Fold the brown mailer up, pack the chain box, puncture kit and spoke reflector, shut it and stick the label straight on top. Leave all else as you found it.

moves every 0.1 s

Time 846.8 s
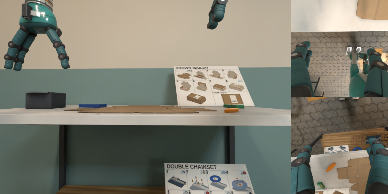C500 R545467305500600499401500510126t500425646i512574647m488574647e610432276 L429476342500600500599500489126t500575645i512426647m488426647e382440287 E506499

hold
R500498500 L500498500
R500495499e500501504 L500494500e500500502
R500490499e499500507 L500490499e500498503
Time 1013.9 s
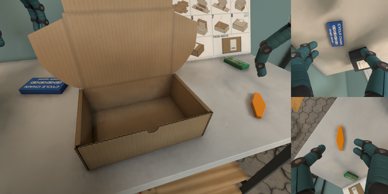C540 R573538316500600500412500547066t500458646i512541647m488541647e625482263 L426523341487599501486500401101t500560646i512442647m488442647e404473272 E492539

L499539510501488501500
L499536505500492501500
L499524502501495500500
L500512501
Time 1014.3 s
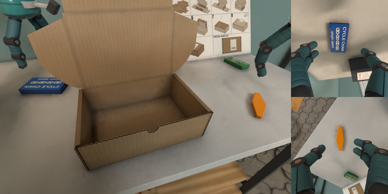C540 R573538316500600500412500547066t500458646i512541647m488541647e625482262 L425537344486599500499500400101t500560646i512442647m488442647e408479273 E492539

hold
hold
R500500500
R500501500
R501509503t500504500i500497500m500497500
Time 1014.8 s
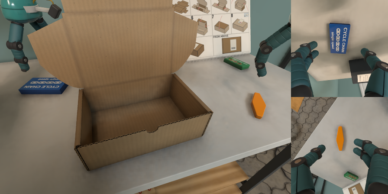C540 R573538316500600500412500547066t500458646i512541647m488541647e625482263 L425538344486599500500500400101t500560646i512442647m488442647e408480273 E492539

R502519505500501500500t500502500i500498500m500498500
R504531508t500505500i500496500m500496500
R505537509500501500500t500501500i500499500m500499500
R504536508
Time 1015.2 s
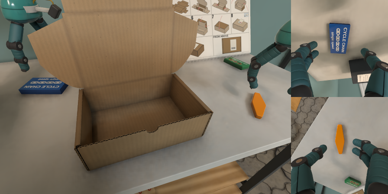C540 R574549319500600500412500548059t500462646i512538647m488538647e623487263 L425538344486599500500500400101t500560646i512442647m488442647e408480273 E492539

R502532505t500499500
R501525502
R500518500
R500510500
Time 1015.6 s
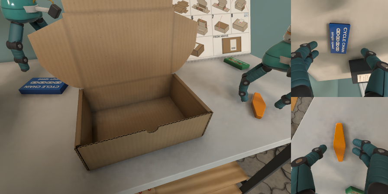C540 R575560320500600500412500548060t500461646i512538647m488538647e622493263 L425538344486599500500500400101t500560646i512442647m488442647e408480273 E492539

hold
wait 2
R500500500
R500501500
R500502500
